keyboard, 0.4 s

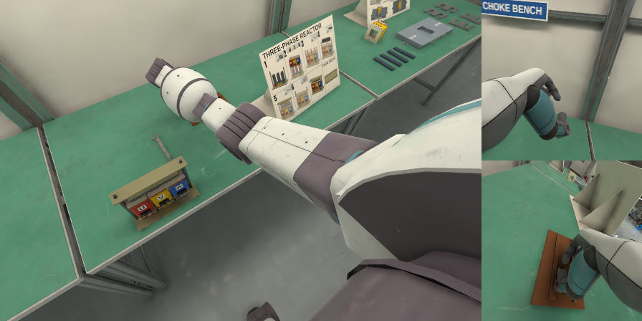R -173 730 754, 0 100 1, 94 0 34, 7, tips 24 39 133, 26 78 135, 9 54 93. L -790 356 212, 12 67 73, 84 32 -43, 18, tips 24 -31 134, 25 -86 135, 8 -54 93. Base. Camera 1501, 0 83 55, 100 0 0

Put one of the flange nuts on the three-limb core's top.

R> x7 thumb 0 5 0 index 1 -6 0
